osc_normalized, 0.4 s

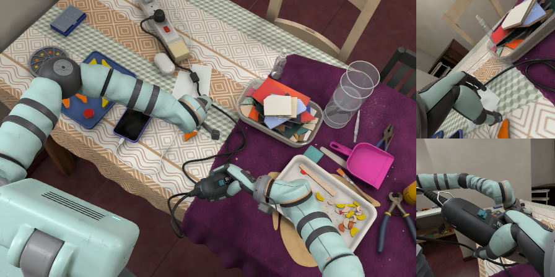R 446 -26 155, -71 48 -50, 47 87 16, 13, tips 8 15 106, 16 45 102, 4 34 92. L 630 134 44, 0 0 -100, -95 -32 0, 35, tips 13 -8 104, 13 -75 105, 5 -36 62. Base. Camera 126 -202 1155, 38 23 -90, 63 -77 7

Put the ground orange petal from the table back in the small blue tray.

[0.000, 0.000, 0.000, 0.000, 0.000, 0.000, 0.99, 0.000, 0.000, 0.000, 0.000, 0.000, 0.000, 0.000, 0.000, 0.000, -0.075, 0.013, -0.003, -0.006, -0.001, -0.707, 0.49, 0.001, -0.017, 0.000, -0.001, 0.051, 0.000, 0.000, 0.000, 0.000, 0.000, 0.000, 0.000]
